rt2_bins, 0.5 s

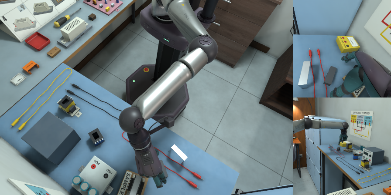R 611 414 96, -21 13 -97, 56 83 -1, 95, tips 15 -9 124, 24 101 126, 7 102 125, -10 40 66, -21 39 59. Camera 767 441 839, -40 -28 -87, -65 76 6

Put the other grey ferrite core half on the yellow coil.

0 127 130 122 128 127 133 0 128 128 128 128 128 128 128 128 128 128 128 128 128 128 128
